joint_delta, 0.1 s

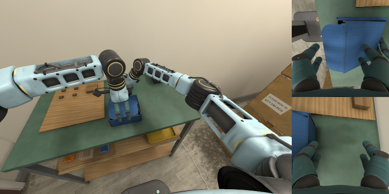R joints 76 15 -75 53 91 -60 29, 654 -9 62, 25 53 -81, 96 -5 26, 103, tips 19 -60 132, 19 59 131, -19 60 131, -19 -60 131. L joints 102 17 -95 93 100 -87 -107, 446 2 132, 1 0 -100, 100 -4 1, 96, tips 19 56 131, 19 -56 132, -19 -56 131, -19 56 131. Torso joints 671. Base. Head -15 47. Camera 132 -21 521, 66 -18 -73, -26 -97 0

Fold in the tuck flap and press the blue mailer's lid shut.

R500500500499500500500501t500499499i500500500m500500500r500500500 L497500497499497503498501t500501500i500500500m500500500r500500500 B500500500 E500500
